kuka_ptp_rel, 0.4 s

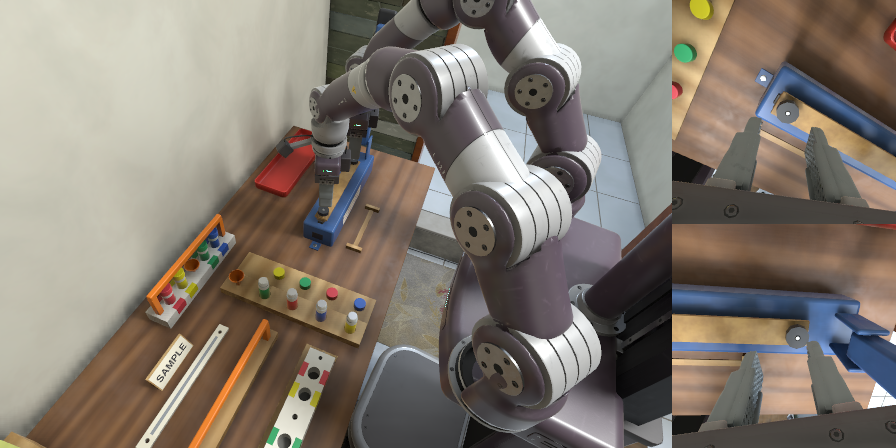R joints 9 37 4 99 -7 39 156, 487 -273 146, 1 -8 -100, 35 -93 8, 42. L joints -33 41 11 76 1 50 -121, 467 -80 151, -1 -2 -100, 45 -89 1, 42. Torso joints 669. Base. Camera 208 466 730, 26 -61 -75, -88 -46 8

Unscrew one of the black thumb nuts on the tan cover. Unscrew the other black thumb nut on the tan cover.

R: PTP_REL {A1 0.07, A2 1.07, A3 -0.03, A4 -1.08, A5 -0.37, A6 0.28, A7 0.44}
L: PTP_REL {A1 -0.31, A2 1.65, A3 -0.27, A4 -1.65, A5 -0.94, A6 0.68, A7 -4.61}
